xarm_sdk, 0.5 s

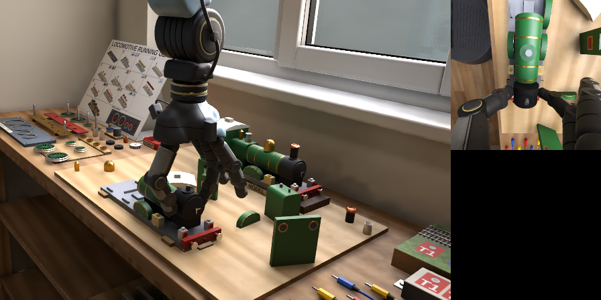R 555 -106 81, 3 0 -100, 97 22 3, 45, tips 0 -35 176, 30 110 169, 0 33 178, -30 102 173. Camera 260 -745 397, 47 83 -30, 88 -47 7
arm.set_servo_cartesian([554.6, -105.8, 81.3, 178.3, 0.2, 103.0])
arm.set_gripper_position(253)
arm.move_thumb(0.0, -35.5, 176.0)
arm.move_index(30.3, 110.0, 169.0)
arm.move_middle(0.0, 33.1, 178.0)
arm.move_ring(-30.3, 101.7, 173.1)

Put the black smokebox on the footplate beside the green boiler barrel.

arm.set_servo_cartesian([553.0, -102.4, 80.1, 177.5, 0.8, 102.9])
arm.set_gripper_position(170)
arm.move_thumb(0.0, -29.6, 175.0)
arm.move_index(30.3, 111.2, 168.1)
arm.move_middle(0.0, 25.1, 177.0)
arm.move_ring(-30.3, 101.7, 172.6)
